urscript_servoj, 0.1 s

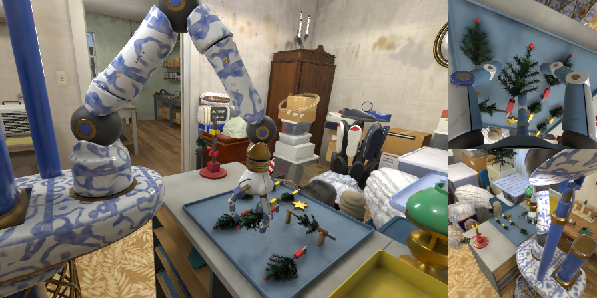R joints 34 32 -3 117 3 31 -118, 385 -246 96, 0 -1 -100, 19 98 -1, 75, tips 0 -47 147, 37 21 146, -40 24 147. Torso joints 578. Base. Camera 1 -619 456, 56 77 -29, 81 -58 5
servoj([0.5992, 0.5534, -0.0538, 2.0444, 0.0463, 0.5407, -2.0613])
rq_move(121)
set_thumb([0.000, -0.047, 0.147])
set_index([0.037, 0.021, 0.146])
set_middle([-0.040, 0.024, 0.147])
set_torso([0.578])
set_base([0.000, 0.000, 0.0000])

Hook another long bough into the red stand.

servoj([0.5707, 0.5459, -0.0574, 2.0510, 0.0430, 0.5538, -2.0333])
rq_move(147)
set_thumb([0.000, -0.040, 0.146])
set_index([0.028, 0.017, 0.145])
set_middle([-0.030, 0.017, 0.146])
